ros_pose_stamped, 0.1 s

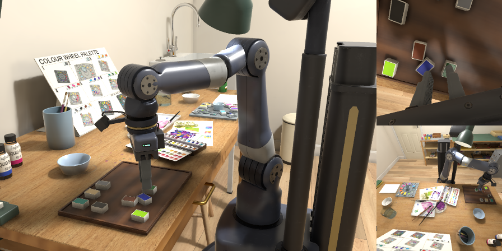R 267 376 49, -1 -1 -100, 59 -81 1, 24. Base. Camera -57 970 402, 33 -89 -32, -94 -35 -1
pose: {position: {x: 0.2674, y: 0.3758, z: 0.0491}, orientation: {x: 0.951, y: 0.308, z: -0.006, w: 0.005}}
gripper: {position: 0.0240}
base: {forward: 0.0000, left: 0.0000, turn_left: 0.000}

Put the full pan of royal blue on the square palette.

pose: {position: {x: 0.2652, y: 0.3834, z: 0.0489}, orientation: {x: 0.923, y: 0.385, z: -0.004, w: 0.003}}
base: {forward: 0.0000, left: 0.0001, turn_left: 0.000}
